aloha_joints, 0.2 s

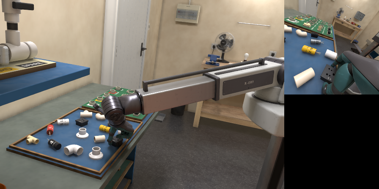R joints -23 78 281 -30 -104 153, 723 167 834, 21 -14 -97, -58 -82 0, 30, tips 15 13 122, 15 80 123, 7 36 86, -9 31 78, -18 32 70. Torso joints 678. Base. Camera 622 1097 1337, 1 -95 -30, -99 -5 11
[-0.406, 1.367, 0.281, -0.522, -1.815, 2.670, 0.32, 0.015, 0.013, 0.122, 0.015, 0.080, 0.123, 0.007, 0.036, 0.086, -0.009, 0.031, 0.078, -0.018, 0.032, 0.070, 0.678, 0.000, 0.000, 0.000]

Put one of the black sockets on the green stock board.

[-0.406, 1.367, 0.281, -0.522, -1.815, 2.670, 0.28, 0.015, 0.014, 0.122, 0.015, 0.074, 0.123, 0.007, 0.036, 0.086, -0.008, 0.031, 0.077, -0.018, 0.033, 0.070, 0.678, 0.000, 0.000, 0.000]
